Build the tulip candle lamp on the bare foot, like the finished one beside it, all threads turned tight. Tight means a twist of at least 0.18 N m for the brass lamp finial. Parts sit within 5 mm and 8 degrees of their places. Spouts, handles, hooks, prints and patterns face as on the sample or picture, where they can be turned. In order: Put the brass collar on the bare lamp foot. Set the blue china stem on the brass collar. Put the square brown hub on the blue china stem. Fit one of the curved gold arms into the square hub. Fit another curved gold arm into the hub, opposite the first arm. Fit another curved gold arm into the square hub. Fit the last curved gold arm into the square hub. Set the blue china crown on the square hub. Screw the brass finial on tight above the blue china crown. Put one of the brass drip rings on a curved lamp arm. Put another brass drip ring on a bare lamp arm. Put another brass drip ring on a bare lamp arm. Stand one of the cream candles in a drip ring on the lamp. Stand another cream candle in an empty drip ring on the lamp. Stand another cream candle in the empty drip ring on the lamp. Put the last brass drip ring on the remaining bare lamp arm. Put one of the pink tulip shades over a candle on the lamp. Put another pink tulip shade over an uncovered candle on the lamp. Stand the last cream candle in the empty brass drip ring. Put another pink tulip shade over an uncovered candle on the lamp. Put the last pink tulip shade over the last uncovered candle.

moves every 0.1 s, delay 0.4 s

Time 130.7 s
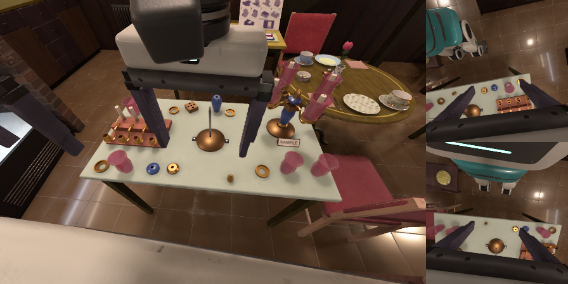C553 R495556289500600500401500514128e569504288 L420559292500600500401500514128e368504239 E508552

hold
R500503500 L500503500
R500510500e500509500 L500510500e500510500
R500518500e500518500 L500518500e500518500
R500521500e500522500 L500521500e500521500
R500519500e500520500 L500519500e500520500
R500514500e500516499 L500514500e501515499
L500506500
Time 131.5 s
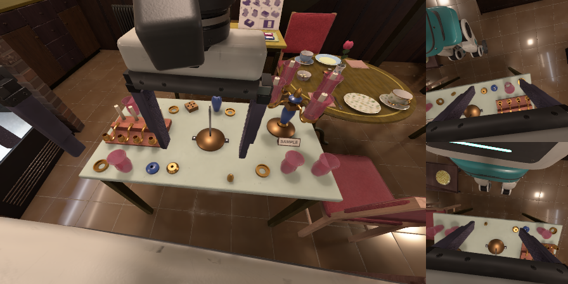C553 R495557289500600500401500514128e569503288 L420560292500600500401500514128e368504239 E508552

hold
hold
hold
R500501500
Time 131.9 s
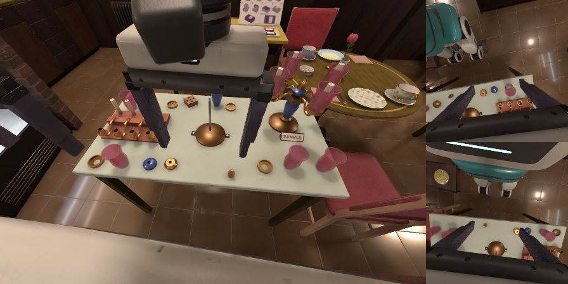C554 R495556289500600500401500514128e569503288 L420559292500600500401500514128e368504239 E508552

B500500501
B500500510
B500500525
R499500500 L499500499 B500500541
B500500554
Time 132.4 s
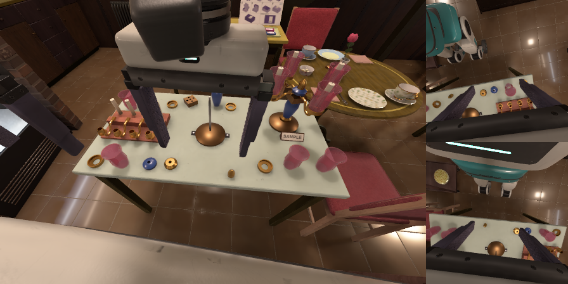C553 R495556289500600500401500514128e569503288 L420559292500600500401500514128e368504239 E508552

B500500563
R499500500 L499500500 B500500567
B500500567
B500500562
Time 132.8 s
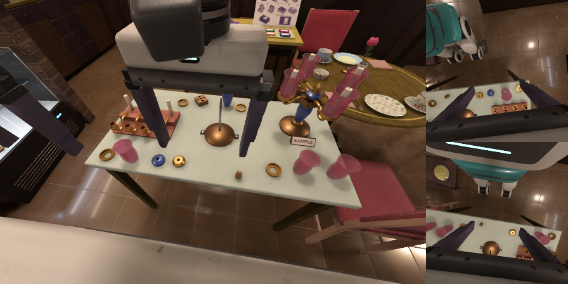C553 R495556289500600500401500514128e571503286 L420559291500600500401500514128e369504241 E508552

B500500553
B500500540
R501500500 L501500500 B500500524
B502500508
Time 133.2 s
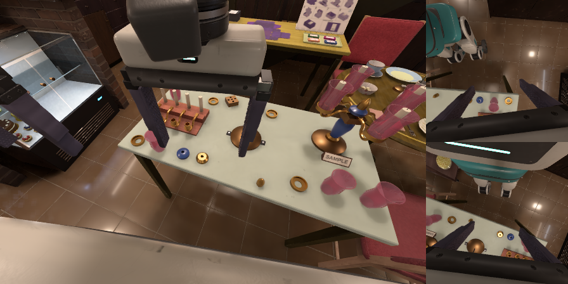C553 R495556289500600500401500514128e571503286 L420559291500600500401500514128e369505242 E508552

L501500501 B511500500
B525500498
B539500499
B550500500
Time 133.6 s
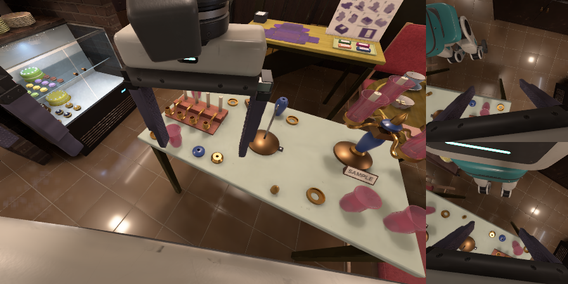C553 R495556289500600500401500514128e569503288 L420559292501600500401501514128e368505239 E508552

R501501501 L500501501 B556500500
B557500500
B552500500
B543500500
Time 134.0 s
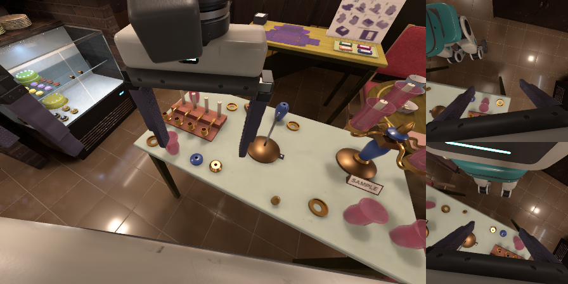C553 R495556290500600500401500514128e569503285 L420559292500600500401500514128e368504236 E508552

B530500500
B514500500
L500499498 B502500494
B498500480
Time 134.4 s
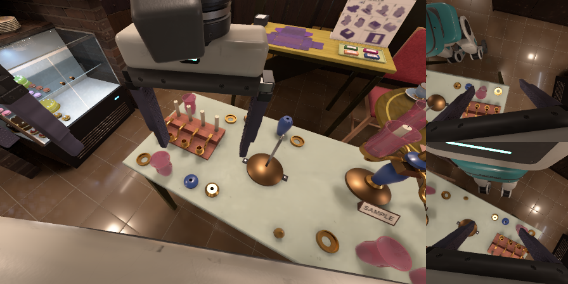C554 R495556289500600500401500514128e569503287 L420559292500600500401500514128e368504238 E508552

B499500463
L502501502 B500500448
B501500439
B501500434
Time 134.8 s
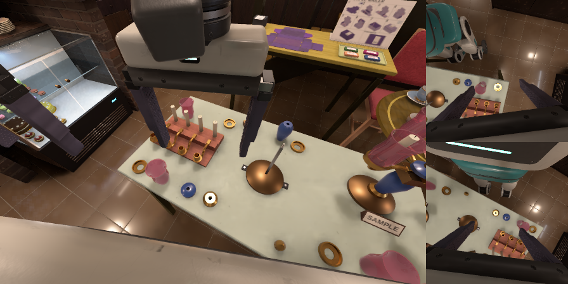C553 R495556289500600500401500514128e569504289 L420559292500600500401500514128e368504238 E508552

R501500500 L500499500 B500500435
B500500441
B500500453
B500500468
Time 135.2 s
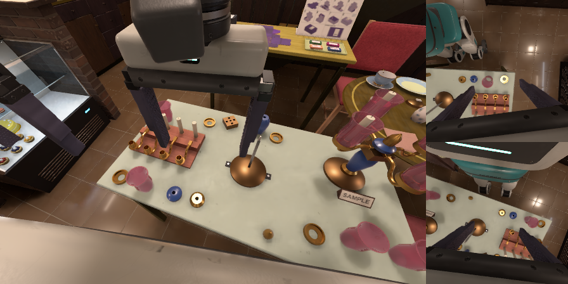C553 R495556289500600500401500514128e567503290 L420559292500600500401500514128e368504236 E508552

R499500500 B500500485
R498500499 L499500499
hold
hold
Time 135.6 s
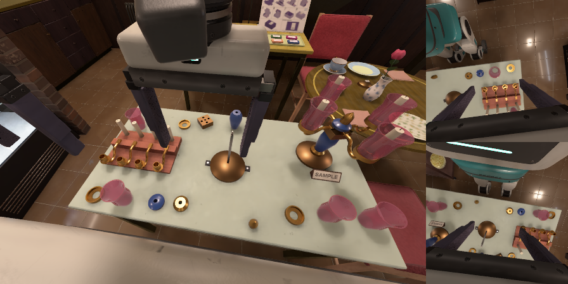C553 R496556289500600500401500514128e568504289 L420559292500600500401500514128e368504237 E508552

hold
hold
L500500500500499500500
L499501501500497499500
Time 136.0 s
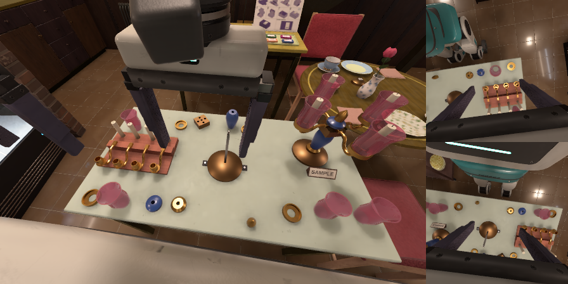C553 R495556289500600500401500514128e569504288 L420559292500600500401500514128e368504239 E508552

L499501503501494499500
L498502505501490498500
L498503507502487497500
L498504509502483495500e495514499
L498504510502480495500e494516500
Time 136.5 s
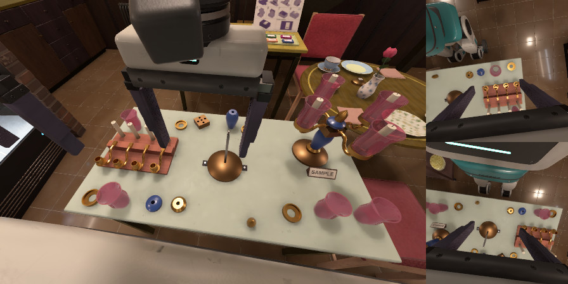C553 R495556289500600500401500514128e569504288 L420559292501600500401501512128e368504239 E508552

L498505512501477494500e495516501
L498506514501475493500e495517501
L499508516501473493500e495519503
L500509517500471492500e495522505
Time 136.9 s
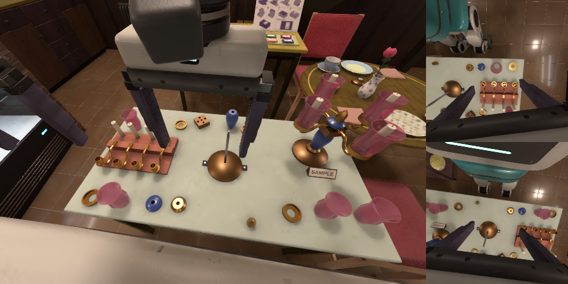C553 R495556289500600500401500514128e569504288 L419560295505600503400505492128e367508238 E508552

L502509518499469491500e496522506
L503509520498468491500e497521509
L505511521497467491500e498521512
L507511522496467491500e499521514
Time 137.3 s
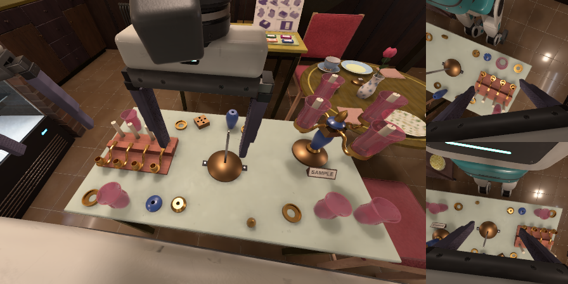C553 R495556289500600500401500514128e569504288 L419563301513599508411515456128e364516239 E508552

L510511523495467490500e500519517
L512511523495467491500
L513510524495468492500e503516520
Re500499500 L515509524494469492500e505512522
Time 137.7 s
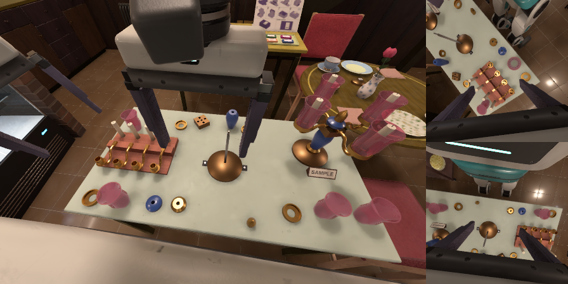C553 R495556289500600500401500514128e569504288 L420568309522597513445524420128e363526243 E508552

L517508524494470492500e505509523
L518506526494468493500e507507526
L518506524494470494500e507503524
L517505522495473495500e508501522
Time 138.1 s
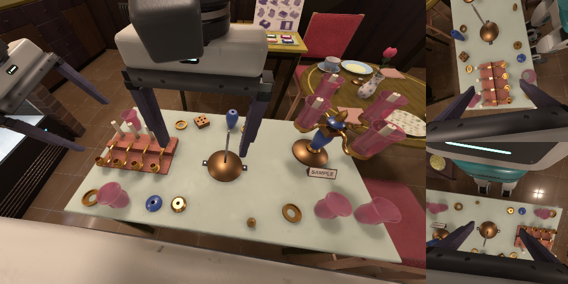C553 R495556289500600500401500514128e569504288 L425572319527595518493521402128e364534251 E508552

L516504521496474496500e508499521
L515503520497475497500e509496520
L514501519498477497500e509494519
L512500518499479497500e508493517
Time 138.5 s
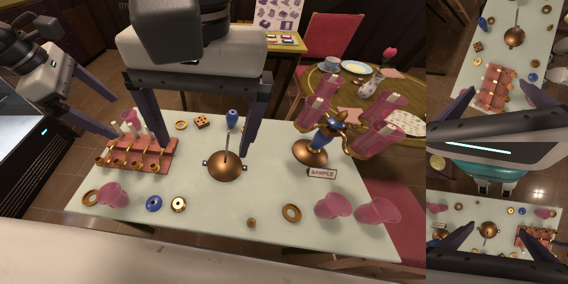C553 R495556289500600500401500514128e569503288 L432575330528594522538510408128e367537262 E508552

Re500502500 L510499516499481498500e508492515
L509498514500483498500e508492512
L507498513501485499500e507491510
L505498511501487499500e507494510
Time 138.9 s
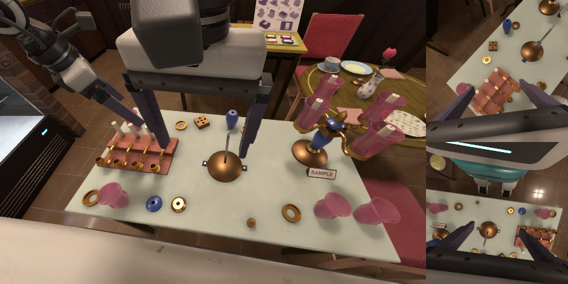C553 R495557289500600500401500514128e569504288 L439577339524594526569503428128e371536271 E508552

L504498509501489499500e506495508
L503499506500492499500e504495505
L502499504500495500500e503496504
L501499503501497500500e502497502
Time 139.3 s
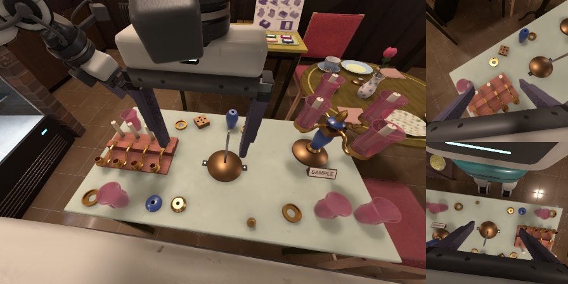C553 R495556289500600500401500514128e569504288 L443576345518593531586500448128e375532277 E508552

hold
hold
hold
hold
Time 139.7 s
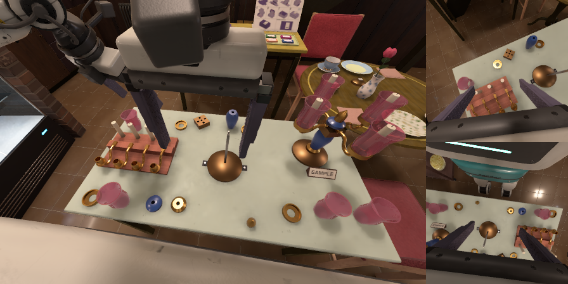C553 R495557289500600500401500514128e569504288 L444576348515593534592500460128e377530280 E508552

R500495500499501500500 L500494500
R499492499498501500460 L501488502500500500460
R495503498496502501460 L506483512500500500460
R491520498495503501460 L510481522499500500460
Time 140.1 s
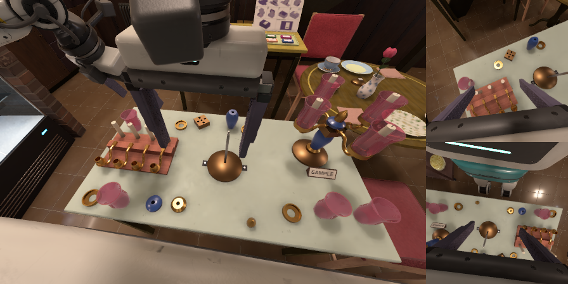C553 R495556289500600500401500514128e569504288 L444575349515593535592500461128e377530280 E508552

R487537499494504501500 L513483530499500500460
R483546498493505502460 L513486531500500500479
R481550497492505502475 L511489525
R481550497492505502500 L507494518
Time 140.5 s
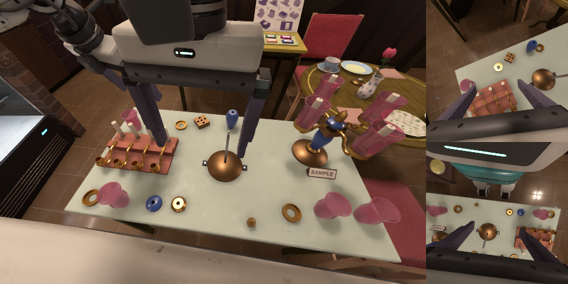C553 R494557289499600496401500516127e568504288 L446570352515593535592500461107e379528282 E508552

R481550497492505502500 L503500510
R482550497492505503500 L501505503
R482550497493505503500 L500505500
R482549498493505503500
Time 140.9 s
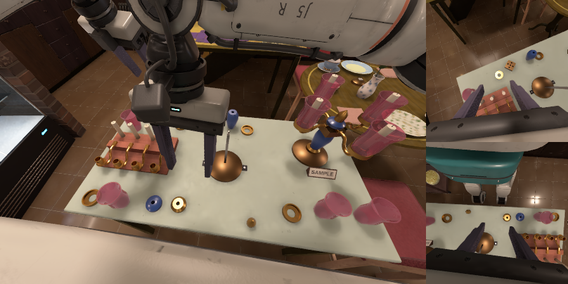C553 R486577288497599485403500523069e564515292 L451564364515593534592499461075e388525291 E508552

R482549497493505503500e488531500
R482549498493505503500
R483545498493504503500
R486540498494504503500
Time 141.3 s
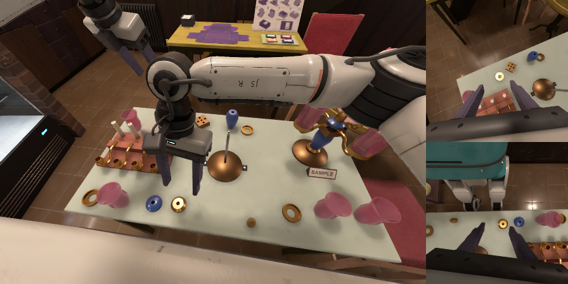C553 R478599286492596473405501530069e559531295 L451565365515593534592500461075e390525293 E508552

R492529499497503503500
R497518499499502502500
R499508500
R500502501500500500500
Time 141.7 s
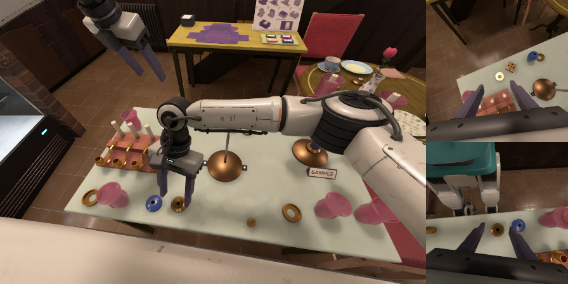C553 R471619285486592463407501537069e553545294 L451565365515593534592500461075e390525293 E508552

R500500500
hold
hold
hold
